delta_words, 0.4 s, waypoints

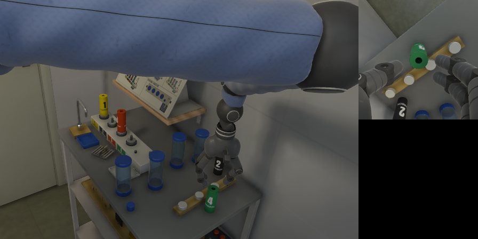R 179 670 767, -1 100 1, -100 -1 3, 50, tips 0 -37 176, 15 36 178, -15 35 178. Base. Camera 814, 4 51 86, 100 -8 0

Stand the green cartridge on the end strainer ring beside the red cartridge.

R right 1 down 36 away 1 tipaway 0 close 1t500500500i500500500m500499500 B500500500
